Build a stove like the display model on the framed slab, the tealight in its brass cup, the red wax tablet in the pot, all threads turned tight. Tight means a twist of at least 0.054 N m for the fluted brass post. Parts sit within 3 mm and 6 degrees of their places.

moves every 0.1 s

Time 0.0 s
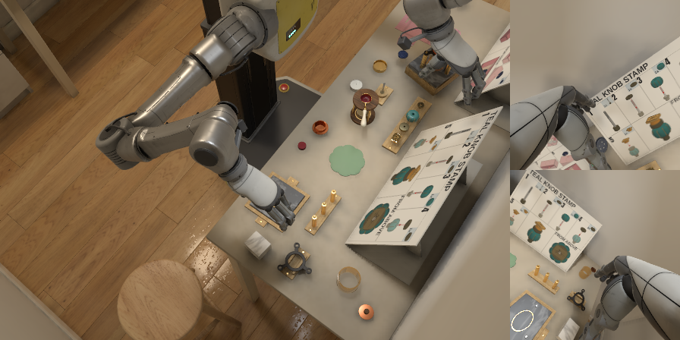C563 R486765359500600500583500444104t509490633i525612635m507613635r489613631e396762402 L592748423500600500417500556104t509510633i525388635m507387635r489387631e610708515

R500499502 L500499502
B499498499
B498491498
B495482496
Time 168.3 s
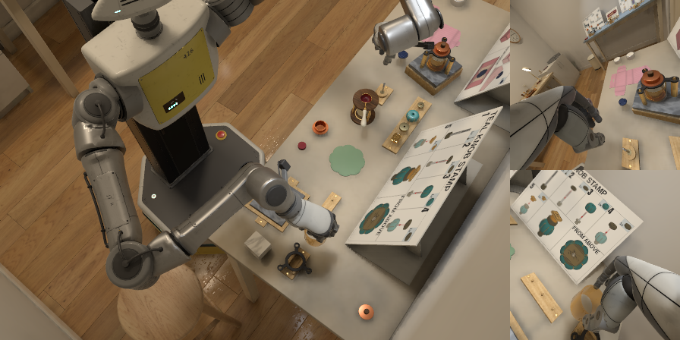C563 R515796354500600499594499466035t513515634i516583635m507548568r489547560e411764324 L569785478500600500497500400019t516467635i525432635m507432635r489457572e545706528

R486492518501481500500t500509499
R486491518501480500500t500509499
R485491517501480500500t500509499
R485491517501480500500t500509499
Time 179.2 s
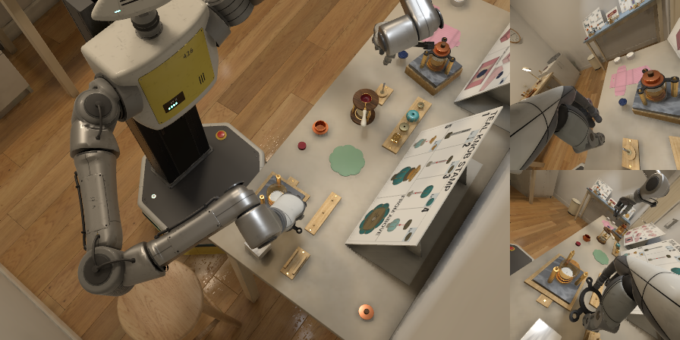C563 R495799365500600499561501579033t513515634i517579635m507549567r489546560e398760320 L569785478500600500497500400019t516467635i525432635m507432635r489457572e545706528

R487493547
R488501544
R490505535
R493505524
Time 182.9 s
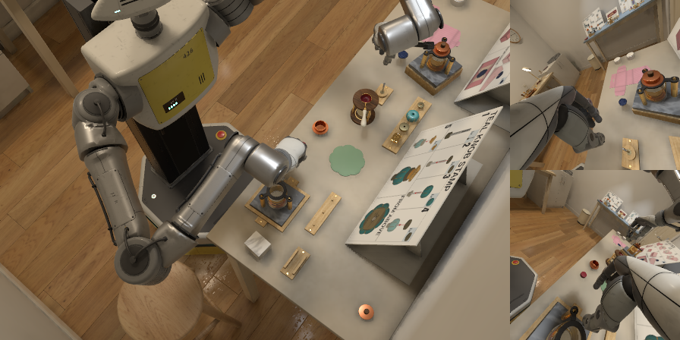C563 R499796401500600500549500587030t513517634i517580635m507547579r489544570e417761326 L569786478500600500497500400019t516467635i525432635m507432635r489457572e545706528

R525510548500486500500i500504500m500500501r500500501e552503527
R525512548500486499500r500500501
R525513548500486499500
R525513548500486499500
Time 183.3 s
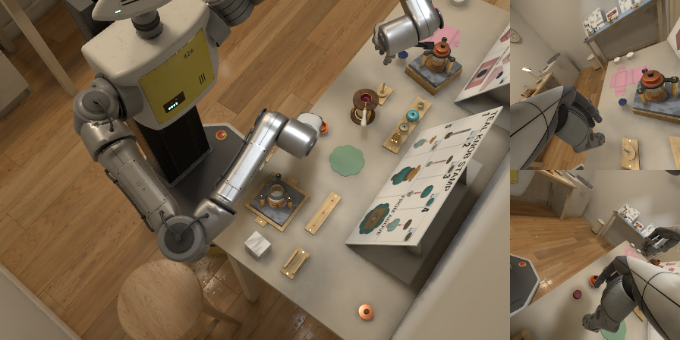C563 R510802422499600500530501596036t513515634i516587636m507547580r489543571e438763338 L569785478500600500497500400019t516467635i525432635m507432635r489457572e545707528

R525513547500486499500
R524512545501486498500
R521512541501488499500
R515509530500491499500
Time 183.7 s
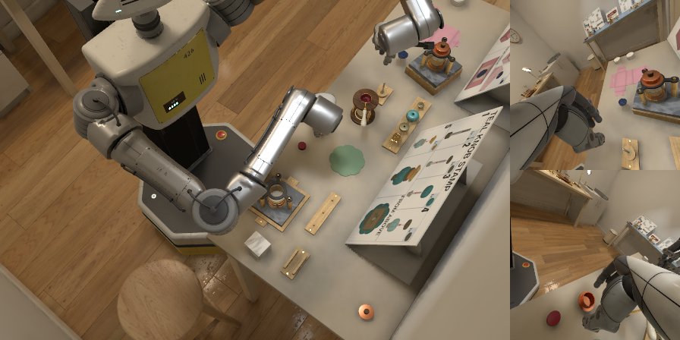C563 R521807440499600500511500599036t513515634i516587636m507547580r489543571e455766355 L570786478500600500497500400019t516467635i525432635m507432635r489457572e545706528

R509505519500494499500
R504501508
hold
hold
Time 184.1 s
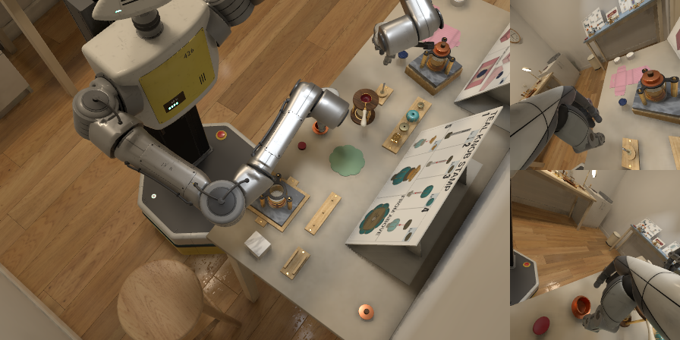C563 R523808443499600500507500600036t513515634i516587636m507547580r489543571e459766360 L569785478500600500497500400019t516467635i525432635m507432635r489457572e545706528

hold
hold
R499503500
R498507500
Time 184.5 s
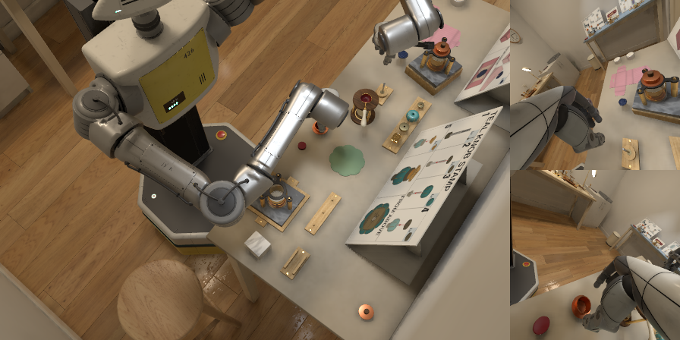C563 R523809443500600500507500600036t513515634i516587636m507547580r489543571e459766360 L569786478500600500497500400019t516467635i525432635m507432635r489457572e545706528

R498513500
R498517500
R498517500
R499513500t501503500i500498500
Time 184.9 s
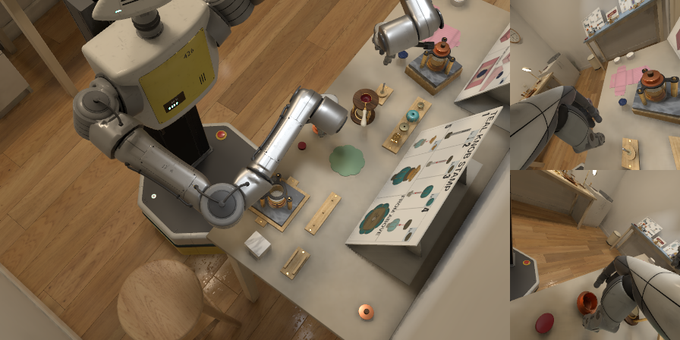C563 R523816443500600500508500600036t513515634i516587636m507547580r489543571e458770361 L569786478500600500497500400019t516467635i525432635m507432635r489457572e545706528

R499509500
R498505500t500507499i500494499m500500498r500500499
R498502500t500499500i500499500m500501500r501500500
Rt500503500i500496500m500500499r500500499
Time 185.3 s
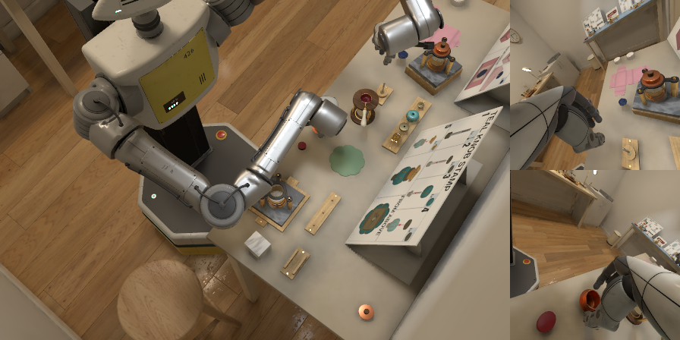C563 R522818443500600500507500600029t514520634i517582635m507547579r489543571e458772361 L569786478500600500497500400019t516467635i525432635m507432635r489457572e545706528

Rt500499500i500501500m500500501r500500501
Ri500499500
Rt501502500i500496500
Rt501504500
Ri500495500
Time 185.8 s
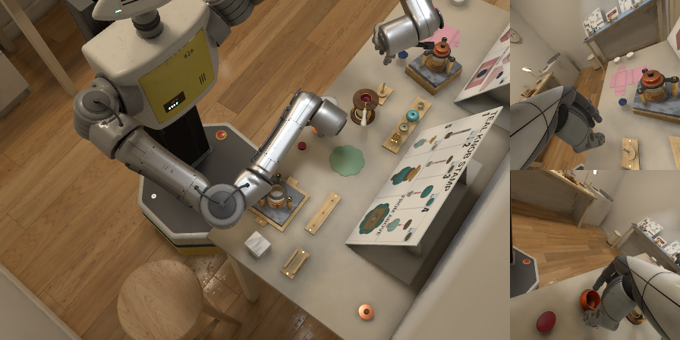C563 R522818443500600500507500600025t514522634i517578635m507547580r489543572e458772361 L569786478500600500497500400019t516467635i525432635m507432635r489457572e545706528

Rt501504500i500495500
Ri500495500
Rt500503500i499495500
Rt501503500i499500500
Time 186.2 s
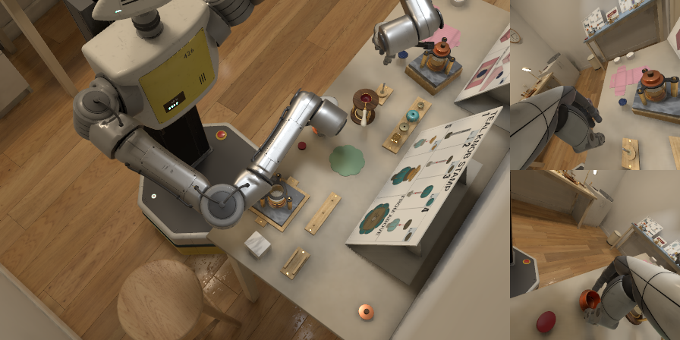C563 R522818443500600500507500600020t514524634i516574636m507547580r489543572e458772361 L569786478500600500497500400019t516467635i525432635m507432635r489457572e545706528

Rt500501500i500497499r500500499
Rt500506499i501493498m500500498r500500498
Rt500509498i501489497m500500496r500500497
Rt500509498i501490498r500500497
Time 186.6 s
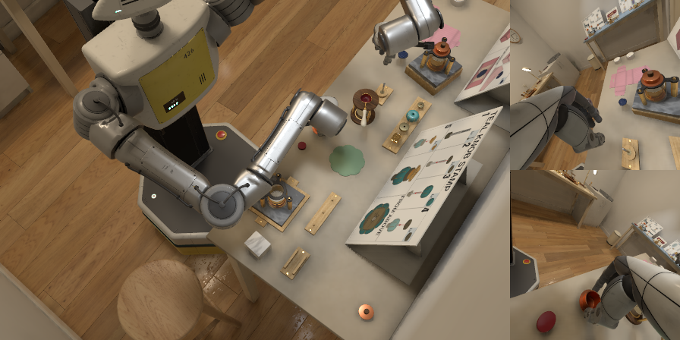C563 R523818443500600500507500600019t514525634i516573635m507547577r489544569e458772361 L569786478500600500497500400019t516467635i525432635m507432635r489457572e545706528

Rt500510498m500500497r500500497
Rt500509498m500500497r500500497
Rt500509498m500500497r500500497
R499498500t500509498m500500497r500500497
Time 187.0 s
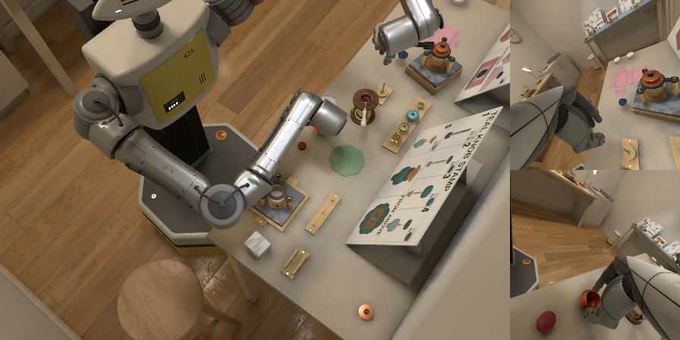C563 R522818443500600500507500600018t514525634i516573635m507547574r489544565e458772361 L569786478500600500497500400019t516467635i525432635m507432635r489457572e545706528

R499492500500500499500t500509498m500500497r500501497
R497485497t500509499m500500497r500501497
R490478486500498500500t500509499m500500497r500501497
R483474473500495500500t500509498m500500497r500501498e488486479
